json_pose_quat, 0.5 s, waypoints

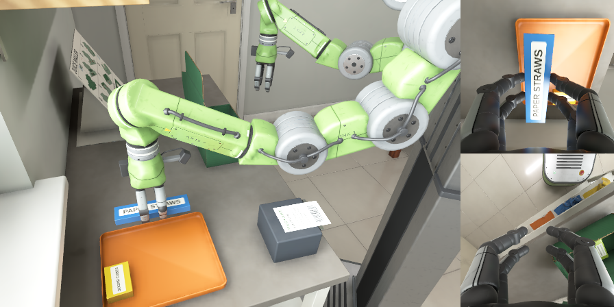R 432 -285 1010, 0 0 -100, -3 100 0, 30, tips 19 -23 147, 18 23 146, -18 23 147, -18 -23 147. L 559 351 977, 0 0 -100, -55 84 0, 34, tips 19 25 146, 18 -26 146, -18 -26 146, -18 24 146. Base. Camera 276 806 1506, 19 -78 -59, -96 -26 3
{"right": {"position": [0.432, -0.285, 1.010], "rotation": [0.002, 0.016, -1.000, 0.000], "gripper": 0.030, "thumb": [0.019, -0.023, 0.147], "index": [0.018, 0.023, 0.146], "middle": [-0.018, 0.023, 0.147], "ring": [-0.018, -0.023, 0.147]}, "left": {"position": [0.559, 0.351, 0.977], "rotation": [0.001, 0.284, -0.959, 0.000], "gripper": 0.034, "thumb": [0.019, 0.025, 0.146], "index": [0.018, -0.026, 0.146], "middle": [-0.018, -0.026, 0.146], "ring": [-0.018, 0.024, 0.146]}, "base": [0.000, 0.000, 0.000]}

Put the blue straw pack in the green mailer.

{"right": {"position": [0.431, -0.286, 1.010], "index": [0.018, 0.023, 0.147]}, "left": {"position": [0.467, 0.246, 0.979], "rotation": [0.001, 0.018, -1.000, 0.000], "gripper": 0.020, "thumb": [0.019, 0.015, 0.143], "index": [0.018, -0.009, 0.141], "middle": [-0.018, -0.010, 0.141], "ring": [-0.018, 0.008, 0.141]}}
